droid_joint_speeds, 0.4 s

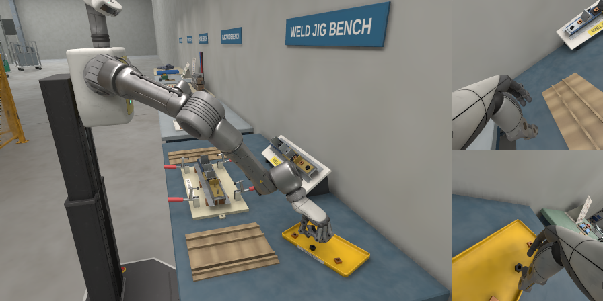R joints 58 59 -107 70 42 -44 119, 684 -562 39, 0 0 -100, 58 -82 0, 13, tips 16 30 122, 18 72 123, 6 47 80, -11 44 71. L joints -9 82 -20 122 35 -45 57, 493 500 186, 0 0 -100, -100 -8 0, 50, tips 13 -18 134, 26 -83 136, 7 -84 136, -11 -44 71. Torso joints 914. Base. Camera 247 -1246 649, 21 91 -36, 97 -23 -3

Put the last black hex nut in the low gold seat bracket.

[-0.04, -0.04, 0.01, -0.06, -0.02, 0.02, 0.01, 0.88, 0.000, 0.000, 0.000, 0.000, 0.000, 0.000, 0.000, 0.000, 0.000, 0.000, 0.000, 0.000, 0.00, 0.00, 0.00, 0.00, 0.00, 0.00, 0.00, 0.52, 0.000, 0.000, 0.000, 0.000, 0.000, 0.000, 0.000, 0.000, 0.000, 0.000, 0.000, 0.000, 0.000, 0.000, 0.000, 0.000]
